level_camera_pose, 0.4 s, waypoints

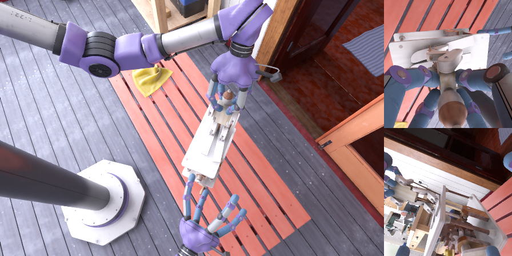R 86 781 90, 50 0 86, -33 92 19, 195, tips 0 -110 179, 109 0 179, 0 109 179, -110 0 179. L 108 624 350, -10 93 -35, 33 -30 -89, 26, tips 0 23 178, 23 -4 176, 3 -23 177, -22 3 177. Camera 1054, 0 92 40, 100 0 0
R522695272550500586467592519195t500500500i500500500m500500500r500500500 L527656338490593465533470411026t500500500i500500500m500500500r500500500

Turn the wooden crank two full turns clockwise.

R509700277551500586467592519195 L527655338490592463534469411011t502482489i481518488m484519489r518484488
